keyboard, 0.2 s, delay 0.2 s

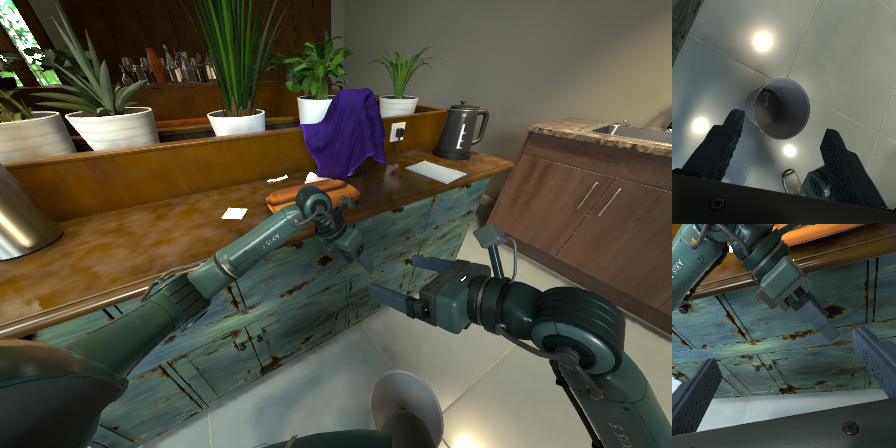R 109 294 267, -61 39 69, 77 9 63, 110. L 58 406 406, 50 87 5, 62 -31 -72, 65. Head 15 35. Camera 1215, 0 57 82, 100 0 0

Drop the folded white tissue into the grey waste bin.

L> a34 r30 w13 i1 q5 j2
